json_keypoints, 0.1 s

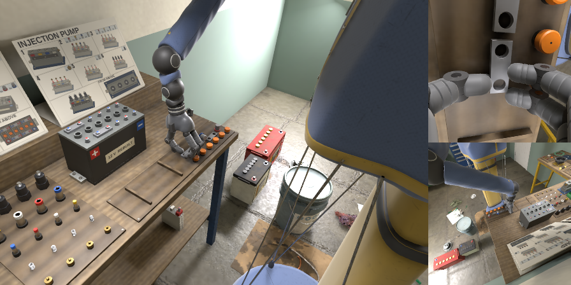R 565 -67 835, -23 3 -97, -96 13 23, 15, tips 0 -20 158, 15 18 160, -15 17 160. Base. Camera 167 704 1565, 28 -74 -61, -91 -41 9
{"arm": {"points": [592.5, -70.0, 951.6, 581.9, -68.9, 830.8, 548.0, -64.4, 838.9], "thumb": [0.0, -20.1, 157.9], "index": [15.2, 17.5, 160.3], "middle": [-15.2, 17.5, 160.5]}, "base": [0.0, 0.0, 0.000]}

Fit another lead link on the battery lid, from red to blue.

{"arm": {"points": [593.0, -70.0, 957.1, 574.2, -68.0, 838.2, 554.7, -65.3, 843.0], "thumb": [0.0, -17.0, 156.5], "index": [15.2, 12.7, 158.2], "middle": [-15.2, 12.6, 158.4]}}
